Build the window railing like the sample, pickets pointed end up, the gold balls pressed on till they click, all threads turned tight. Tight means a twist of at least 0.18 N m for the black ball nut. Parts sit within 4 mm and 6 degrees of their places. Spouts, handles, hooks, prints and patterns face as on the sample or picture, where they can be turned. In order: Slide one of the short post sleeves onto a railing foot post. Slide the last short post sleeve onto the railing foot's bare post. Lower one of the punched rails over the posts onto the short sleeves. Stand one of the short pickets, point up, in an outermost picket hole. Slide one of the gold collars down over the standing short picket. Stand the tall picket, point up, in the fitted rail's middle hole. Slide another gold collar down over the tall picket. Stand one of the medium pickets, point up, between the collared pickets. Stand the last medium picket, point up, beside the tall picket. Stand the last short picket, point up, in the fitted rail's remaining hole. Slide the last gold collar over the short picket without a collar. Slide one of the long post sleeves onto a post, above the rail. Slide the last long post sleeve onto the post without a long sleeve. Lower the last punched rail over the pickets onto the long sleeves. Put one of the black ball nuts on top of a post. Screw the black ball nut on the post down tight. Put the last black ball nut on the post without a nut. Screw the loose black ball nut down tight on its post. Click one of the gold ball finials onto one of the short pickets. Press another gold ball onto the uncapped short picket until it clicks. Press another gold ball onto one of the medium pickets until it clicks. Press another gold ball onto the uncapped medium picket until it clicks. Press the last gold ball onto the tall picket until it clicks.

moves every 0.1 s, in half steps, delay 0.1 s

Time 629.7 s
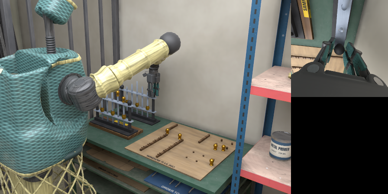C519 R519669764500600501562499578035e535566653

R498498499500396500500
R499500498500396500500e518530491
R500500500500398500500
R498502501500428500500
R498500501502470499500
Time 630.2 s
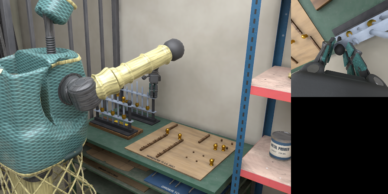C519 R519669763500600501482499598035e539572651

R498498501
R498498501500500500500e502508501
hold
hold
R499500498500502500482
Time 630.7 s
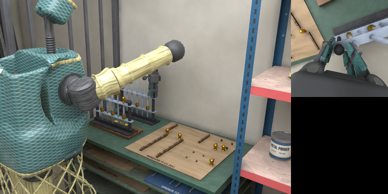C519 R518669764500600502475498597035e540574651

R499500498500512500500
R500500500500548500500
R500500500500584500500e488478508
R500500500500600500500
R500500500500604500500e484474509
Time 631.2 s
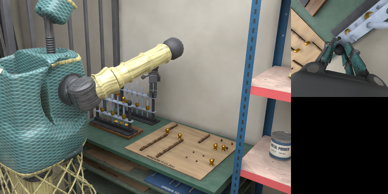C519 R518669764500600502519498598027e538571652

R500500500500604500500
R500500500501604502500
R500500500500606500500e478468511
R499500498498608501500
R501500498499610502500e472466512
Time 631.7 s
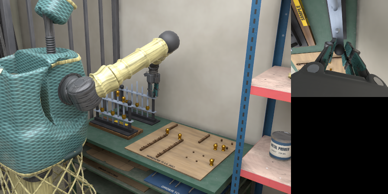C519 R518669764500600502596499527027e531561655

R499500498499610502500
R499500496498610501500e469466515
R499500496498608501500
R499500496499608502500
R497500497500610500500e457464519
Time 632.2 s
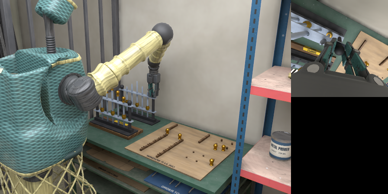C519 R519669764500600502573502431027e522551660

R497498497500610500500
R497498497498610501500
R497498497498610501500e448466523
R495498497498608501500
R495498497498608501500
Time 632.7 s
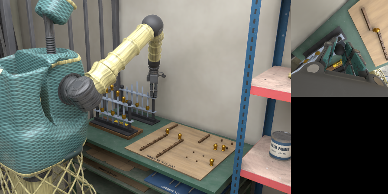C519 R519670764500600502487502401027e512543664

R495498497498610501500e437472529
R496498499498610501500
R496498499498608501500e436480529
R496498499498608501500
R496498499500610500500
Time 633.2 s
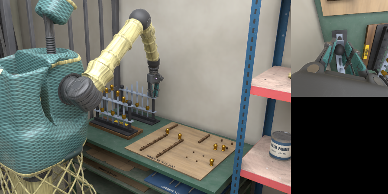C519 R518670763500600502405500470027e492535674

R496498501500590500500e447490524
R496498501500562500510
R498498501500532500508
R498498501500506500500
R500500500500466500500
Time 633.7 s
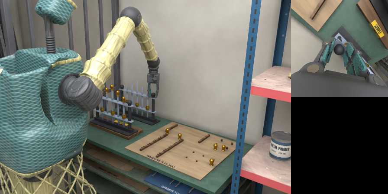C519 R518670764500600502402500519035e483534678

R501500498500424500500
R501500498500402500500e563510471
R500500500500396500500
R501500502500396500500e564518471
R501500502499396498500
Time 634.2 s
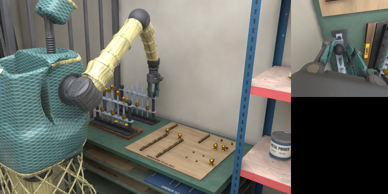C519 R518670763500600502416501446035e494536673

R500500500499396498500e563524471
R500500500500396500500
R502500499500396500500
R500500500500396500500e553530476
R498500501500396500500
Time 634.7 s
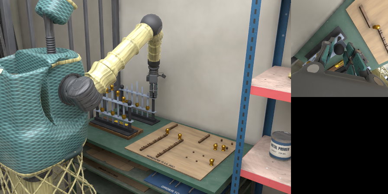C519 R518669764500600502500502400035e510542665

R498500501500398500500e550536477
R500500500500398500500
R501500502500396500500e543538481
R498500501500396500500
R498500501500396500500e535536484
